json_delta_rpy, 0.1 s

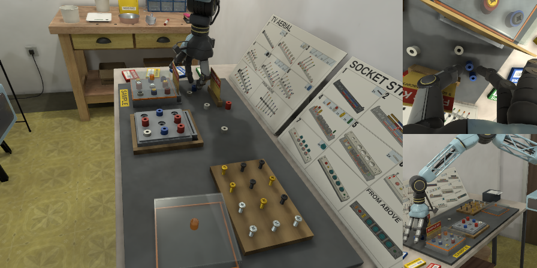R 599 622 55, -2 5 -100, -42 91 5, 29, tips 0 -27 176, 30 122 159, 0 25 178, -30 124 157. Camera 434 -233 483, 19 77 -61, 98 -18 7

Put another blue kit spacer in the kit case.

{"arm": {"position": {"x": 0.8, "y": 0.3, "z": -2.9}, "grip": 0.18, "thumb": {"thumb_x": 0.0, "thumb_y": 1.1, "thumb_z": -0.1}, "middle": {"middle_x": 0.0, "middle_y": -1.1, "middle_z": 0.1}}}
